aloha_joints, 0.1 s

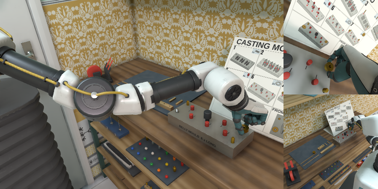R joints 36 51 50 47 -55 -10, 501 -690 64, 5 -1 -100, 93 -37 5, 10, tips 7 30 124, 22 66 126, 6 44 72, -10 40 66, -21 40 59. Torso joints 332. Base. Camera -100 -854 522, 63 61 -48, 65 -75 -10
[0.626, 0.883, 0.877, 0.819, -0.958, -0.173, 0.10, 0.007, 0.030, 0.124, 0.022, 0.066, 0.126, 0.006, 0.044, 0.072, -0.010, 0.040, 0.066, -0.021, 0.040, 0.059, 0.332, 0.000, 0.000, 0.000]

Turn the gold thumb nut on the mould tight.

[0.624, 0.884, 0.879, 0.819, -0.959, -0.171, 0.00, 0.016, 0.036, 0.122, 0.016, 0.059, 0.124, 0.006, 0.044, 0.072, -0.010, 0.040, 0.066, -0.021, 0.040, 0.059, 0.332, 0.000, 0.000, 0.000]
